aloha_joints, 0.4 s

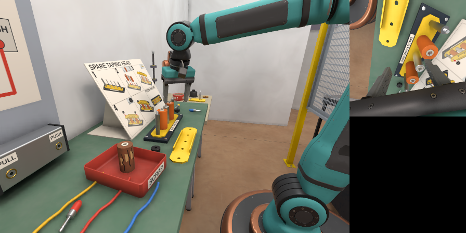R joints 7 -16 117 -11 71 54, 511 -95 131, 13 -19 -97, 85 52 1, 72. Camera 377 552 303, 19 -92 -35, -98 -21 0
[0.122, -0.287, 2.038, -0.187, 1.241, 0.948, 0.65]

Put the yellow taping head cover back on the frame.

[0.004, -0.318, 2.147, -0.044, 1.303, 1.491, 0.65]
